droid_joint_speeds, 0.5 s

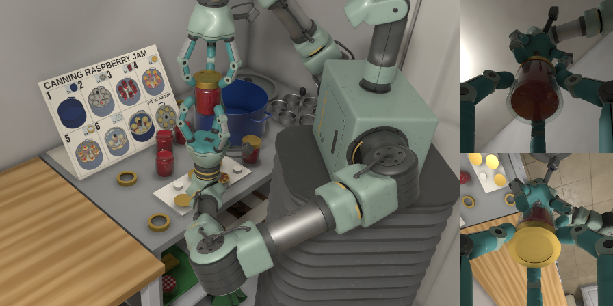R joints 139 2 -95 70 -89 129 120, 391 51 485, 0 1 -100, 8 100 1, 52, tips 0 -34 146, 25 18 145, -33 15 147. L joints 72 21 -101 111 24 125 -18, 389 51 423, 0 0 100, -48 -88 0, 54, tips 0 33 146, 28 -20 147, -34 -17 146. Torso joints 380. Base. Camera 441 919 926, -9 -81 -58, -100 8 6

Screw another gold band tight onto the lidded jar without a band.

[0.00, 0.00, 0.00, 0.00, 0.00, 0.00, 0.00, 0.74, 0.000, 0.000, 0.000, 0.010, -0.006, 0.005, 0.005, 0.009, -0.001, -0.15, 0.05, 0.01, -0.07, -0.16, 0.03, 0.04, 0.49, 0.000, 0.022, 0.000, 0.020, -0.008, 0.001, -0.020, -0.014, 0.001, 0.000, 0.000, 0.000, 0.000]
